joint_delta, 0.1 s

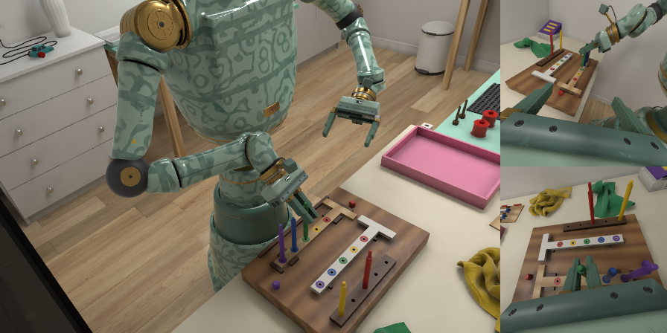R joints 24 42 -71 121 11 -83 -82, 391 -142 903, 72 9 -69, 13 -99 0, 11. L joints 0 57 -39 116 120 -35 106, 302 129 945, 22 -89 -39, -97 -24 0, 110. Torso joints 435. Base. Camera 799 -661 1588, -59 51 -62, 70 71 -9

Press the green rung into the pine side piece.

R500499499495497505500489 B500500500
